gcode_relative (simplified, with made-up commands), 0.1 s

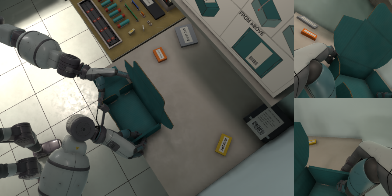R 726 -233 38, 57 14 -81, 24 -97 0, 3, tips 22 45 153, 28 68 154, 5 68 154. L 704 -33 43, 21 -91 -36, -98 -22 -1, 119, tips 22 36 139, 30 -147 142, 6 -136 152. Base. Camera 753 -397 934, 6 33 -94, 94 -34 -6

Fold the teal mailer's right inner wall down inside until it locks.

T1 G91 G1 X0.3 Y0.7 Z-0.5 A-1.1 B-0.1 C0.0 S0.0
T1 M100 (index) 0.1 1.0 -0.6
T2 M100 (thumb) 0.1 -10.6 6.2
T2 M100 (index) -0.9 7.4 3.3
T2 M100 (middle) -0.1 3.9 1.3
